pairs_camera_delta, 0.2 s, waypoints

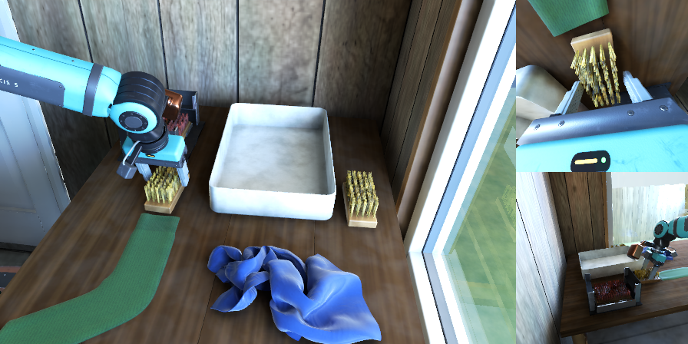R -199 11 890, 3 58 81, -98 -12 13, 72. Base. Camera 587, 3 -81 -59

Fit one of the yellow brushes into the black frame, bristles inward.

position x=+0 y=+0 z=+0 rotation rx=-0.2 ry=-0.6 rz=+0.0 grip=-30 | base forward=+0 left=+1 turn_left=+0.0
